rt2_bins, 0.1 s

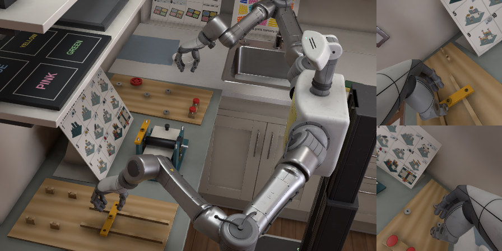R 570 -299 212, 0 0 -100, 100 1 0, 28, tips 15 29 134, 24 72 136, 7 72 135, -11 73 131. L 671 423 87, 0 0 -100, -100 1 0, 36, tips 14 -25 134, 25 -76 135, 7 -77 135, -12 -77 131. Base. Camera 282 1447 1235, 12 -79 -60, -98 -19 6

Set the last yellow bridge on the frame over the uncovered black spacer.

0 128 128 128 128 128 128 187 128 128 128 128 128 128 128 128 128 128 128 128 128 128 123 128 131 128 167 128 128 128 128 128 128 128 128 128 128 128 128 128 128 128
